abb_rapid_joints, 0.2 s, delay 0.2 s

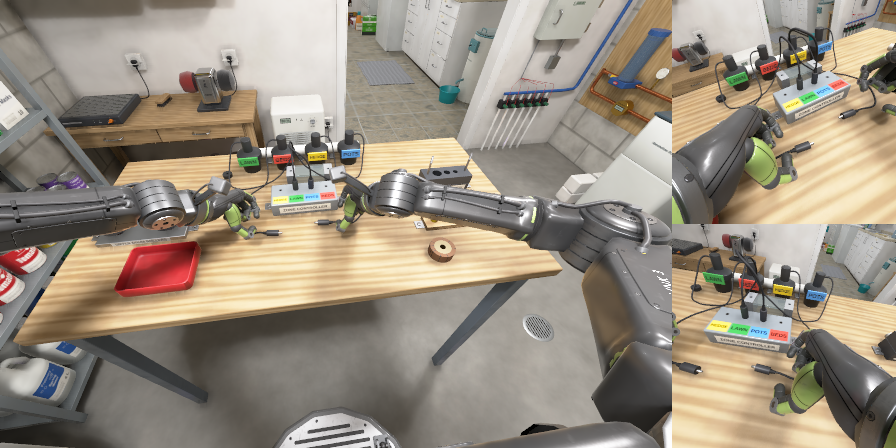R joints 71 41 -83 107 39 -58 96, 546 -74 36, 9 46 -88, 98 -20 0, 28, tips 16 17 108, 16 77 107, 6 44 74, -10 40 66, -21 39 59. L joints 101 46 -121 102 66 -24 76, 540 116 38, -6 -46 -89, -99 13 0, 15, tips 17 -26 106, 17 -68 108, 7 -43 74, -10 -41 66, -22 -39 60. Torso joints 395. Base. Camera 101 -10 503, 67 -9 -74, -13 -99 0
T_ROB_R: MoveAbsJ [71.1,41.2,-83.0,106.7,39.5,-58.4,96.4], vmax, fine, tool0;
T_ROB_R: g_MoveTo 28.2;
T_ROB_R: Set_thumb [15.5,16.9,107.7];
T_ROB_R: Set_index [16.1,76.5,107.5];
T_ROB_R: Set_middle [6.5,43.5,74.2];
T_ROB_R: Set_ring [-10.1,40.1,65.8];
T_ROB_R: Set_little [-21.1,38.6,59.3];
T_ROB_L: MoveAbsJ [100.5,45.7,-121.3,101.7,66.2,-23.6,76.0], vmax, fine, tool0;
T_ROB_L: g_MoveTo 15.1;
T_ROB_L: Set_thumb [17.3,-25.5,106.3];
T_ROB_L: Set_index [17.1,-68.0,107.7];
T_ROB_L: Set_middle [6.6,-43.2,74.0];
T_ROB_L: Set_ring [-9.6,-40.6,65.9];
T_ROB_L: Set_little [-21.7,-39.2,59.8];
Set_torso [395.3];
Set_base [0.0,0.0,0.0];

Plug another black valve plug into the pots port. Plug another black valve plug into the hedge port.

T_ROB_R: MoveAbsJ [67.4,32.0,-84.5,106.2,27.7,-70.6,113.0], vmax, fine, tool0;
T_ROB_R: g_MoveTo 30.3;
T_ROB_R: Set_thumb [15.1,15.4,107.7];
T_ROB_R: Set_index [15.3,77.9,107.3];
T_ROB_R: Set_middle [6.5,43.6,74.3];
T_ROB_R: Set_ring [-10.2,40.1,65.7];
T_ROB_R: Set_little [-21.0,39.4,58.8];
T_ROB_L: MoveAbsJ [92.2,43.0,-116.2,101.6,51.5,-26.0,88.0], vmax, fine, tool0;
T_ROB_L: g_MoveTo 15.2;
T_ROB_L: Set_thumb [16.7,-25.1,106.3];
T_ROB_L: Set_index [16.9,-68.5,107.8];
T_ROB_L: Set_middle [6.6,-43.7,73.4];
T_ROB_L: Set_little [-21.5,-39.2,59.3];
Set_torso [396.6];
Set_base [0.0,-0.1,0.0];
